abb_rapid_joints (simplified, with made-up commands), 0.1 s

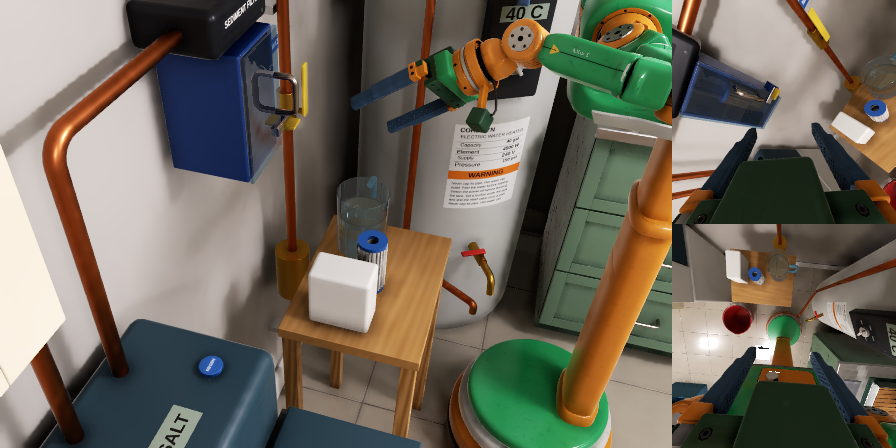R joints 152 3 -95 78 -29 101 -102, 227 19 1212, 0 0 -100, 0 -100 0, 80. L joints 55 114 -46 136 75 -42 -13, 395 318 1114, 81 0 -58, -48 -58 -66, 80. Torso joints 834. Camera 217 1123 1593, 22 -74 -64, -96 -30 1
T_ROB_R: MoveAbsJ [151.7,3.0,-95.1,77.9,-29.0,100.8,-101.8], v10, fine, tool0;
T_ROB_R: g_MoveTo 80.0;
T_ROB_L: MoveAbsJ [55.3,113.8,-45.8,135.7,74.7,-42.2,-12.7], v10, fine, tool0;
T_ROB_L: g_MoveTo 80.0;
Set_torso [833.6];

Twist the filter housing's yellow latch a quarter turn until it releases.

T_ROB_R: MoveAbsJ [151.6,3.0,-95.1,77.8,-29.0,100.8,-101.8], v10, fine, tool0;
T_ROB_L: MoveAbsJ [57.4,111.8,-57.9,138.6,49.4,-34.9,-2.8], v500, fine, tool0;
